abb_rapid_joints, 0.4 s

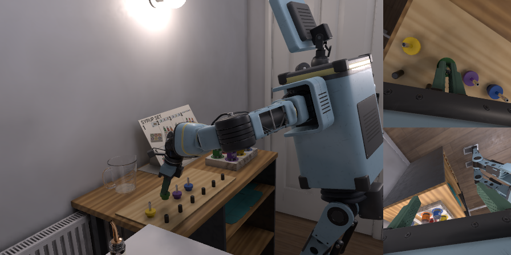R joints 145 93 -118 125 -72 93 130, 312 -393 1096, 2 25 -97, -100 8 0, 110. L joints 87 90 -91 108 70 -59 -131, 403 550 939, 30 13 -94, 42 -91 1, 8. Torso joints 493. Base. Camera -428 1278 1470, 66 -71 -26, -74 -67 -5
T_ROB_R: MoveAbsJ [145.3,93.1,-118.3,125.2,-72.4,92.8,129.5], vmax, fine, tool0;
T_ROB_R: g_MoveTo 110.0;
T_ROB_L: MoveAbsJ [87.2,90.5,-91.1,107.6,70.0,-59.3,-131.5], vmax, fine, tool0;
T_ROB_L: g_MoveTo 7.9;
Set_torso [492.5];
Set_base [0.0,0.0,0.0];

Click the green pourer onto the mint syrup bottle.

T_ROB_L: MoveAbsJ [90.4,85.8,-84.8,116.3,70.1,-71.9,-123.8], vmax, fine, tool0;
T_ROB_L: g_MoveTo 0.0;
Set_base [-0.1,0.0,0.0];
